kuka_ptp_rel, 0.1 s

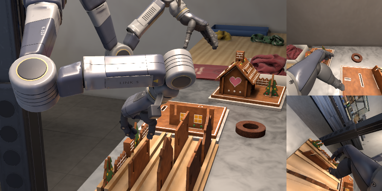R joints 74 57 -87 87 94 -113 -152, 334 -288 141, 11 36 -93, -96 28 -1, 29, tips 15 25 124, 24 68 125, 6 69 125, -10 40 66, -22 39 60. L joints 25 29 6 102 34 -98 5, 512 280 256, 9 -49 -86, -99 -17 0, 96, tips 15 12 123, 21 -106 124, 4 -106 125, -13 -107 122, -28 -104 102. Torso joints 708. Base. Camera 415 -1183 559, -8 94 -33, 100 8 0

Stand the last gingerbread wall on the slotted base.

R: PTP_REL {A1 0.11, A2 0.92, A3 -1.97, A4 -0.64, A5 0.74, A6 1.75, A7 -0.99}
L: PTP_REL {A1 0.00, A2 0.03, A3 0.00, A4 0.04, A5 0.00, A6 -0.06, A7 0.04}
